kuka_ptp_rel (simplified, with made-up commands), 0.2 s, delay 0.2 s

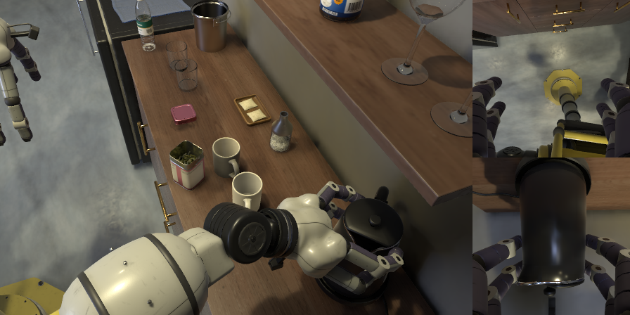R joints 111 14 -114 54 -97 33 129, 1189 -131 175, 84 21 -50, -25 97 -1, 120, tips 30 -68 235, 29 78 235, -29 72 235, -29 -62 234. L joints 145 46 -98 121 -42 98 -4, 391 257 250, 0 0 -100, 18 -98 0, 202, tips 29 117 235, 29 -117 235, -29 -117 235, -29 117 234. Torso joints 428. Camera 874 -523 884, 6 66 -75, 100 -7 1

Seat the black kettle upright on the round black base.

R: PTP_REL {A1 -0.21, A2 0.03, A3 -0.16, A4 0.17, A5 -0.41, A6 -0.24, A7 0.45}
R: GRIP(106.0)
